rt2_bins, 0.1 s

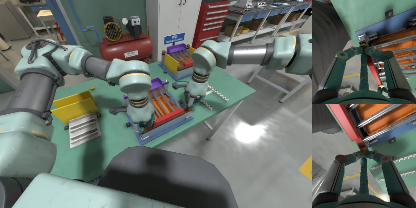R 493 -77 920, 0 0 -100, 96 -28 0, 7, tips 0 -12 147, 10 6 147, -10 5 146. L 333 115 920, 0 0 -100, 66 75 0, 7, tips 0 12 146, 10 -6 147, -10 -6 146. Base. Camera 103 16 1335, 65 13 -75, 19 -98 0

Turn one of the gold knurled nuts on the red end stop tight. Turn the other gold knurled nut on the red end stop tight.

0 128 128 125 128 128 113 243 128 128 128 128 128 128 128 128 128 128 129 126 128 128 113 242 128 128 128 128 128 128 128 128 128 128 128 128
